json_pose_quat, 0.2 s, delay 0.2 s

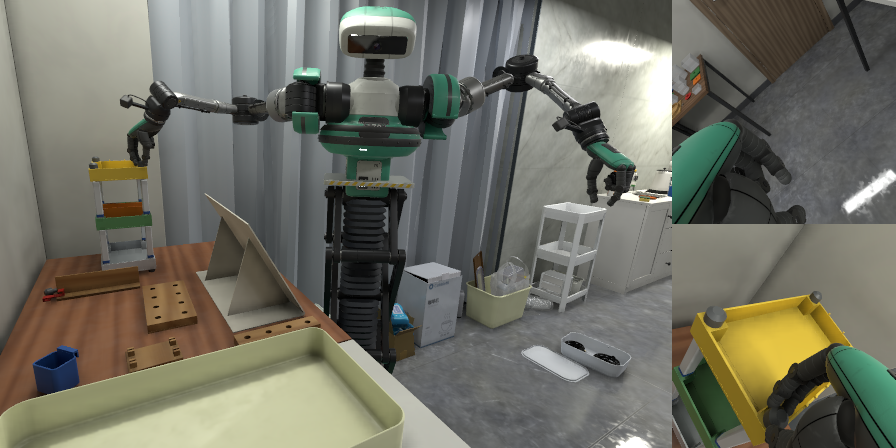R 58 -702 360, -1 -1 -100, -50 -87 1, 13, tips 14 33 124, 25 60 126, 8 61 125, -10 43 56, -22 42 51. L 340 534 345, 0 -1 -100, -91 -40 0, 11, tips 15 -28 124, 16 -65 125, 6 -43 74, -10 -41 66, -21 -39 60. Base. Camera 1199 -126 479, -97 2 -25, 1 100 4
{"right": {"position": [0.058, -0.702, 0.360], "rotation": [0.007, 0.966, -0.259, -0.001], "gripper": 0.013, "thumb": [0.014, 0.033, 0.124], "index": [0.025, 0.060, 0.126], "middle": [0.008, 0.061, 0.125], "ring": [-0.010, 0.043, 0.056], "little": [-0.022, 0.042, 0.051]}, "left": {"position": [0.340, 0.534, 0.345], "rotation": [0.004, 0.838, -0.545, 0.003], "gripper": 0.011, "thumb": [0.015, -0.028, 0.124], "index": [0.016, -0.065, 0.125], "middle": [0.006, -0.043, 0.074], "ring": [-0.010, -0.041, 0.066], "little": [-0.021, -0.039, 0.060]}, "base": [0.000, 0.000, 0.000]}

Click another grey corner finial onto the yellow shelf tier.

{"right": {"position": [0.059, -0.702, 0.355], "rotation": [0.007, 0.966, -0.259, 0.000], "gripper": 0.000, "thumb": [0.017, 0.054, 0.115], "index": [0.022, 0.048, 0.121], "middle": [0.006, 0.050, 0.120], "ring": [-0.010, 0.043, 0.055], "little": [-0.021, 0.041, 0.051]}, "left": {"gripper": 0.012, "index": [0.015, -0.065, 0.125], "middle": [0.006, -0.044, 0.074]}}
